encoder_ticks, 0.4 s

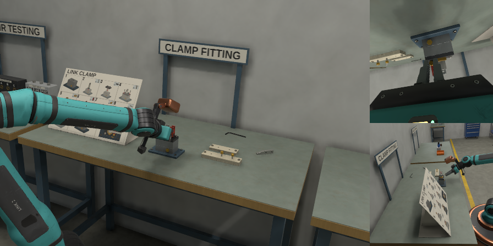R joints 29 -29 135 51 31 -63, 500 -142 949, 84 -1 -55, 1 100 0, 11. Camera -683 -714 1482, 87 36 -34, 40 -91 5
2378,1715,3589,2632,2396,1326,11

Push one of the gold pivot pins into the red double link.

2371,1724,3584,2632,2389,1328,0
